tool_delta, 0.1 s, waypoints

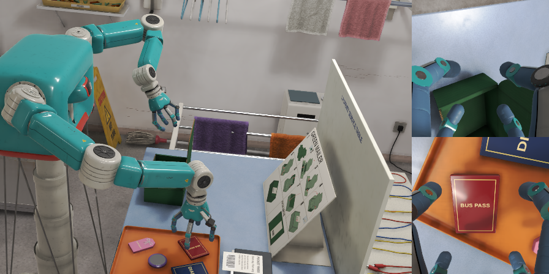R 49 1019 1204, 0 100 -1, -97 0 26, 103, tips 0 -58 123, 58 0 123, 0 58 123, -59 0 123. L -58 923 1729, 50 86 -7, 72 -37 59, 58, tips 0 36 123, 36 0 123, 0 -36 123, -36 0 123. Base. Camera 1087, 4 49 87, 100 -9 0

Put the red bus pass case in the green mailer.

R500500511500500500501t500500500i500500500m500500500r500500500 L500500500500500500501t500500500i500500500m500499500r500500500 B500500500
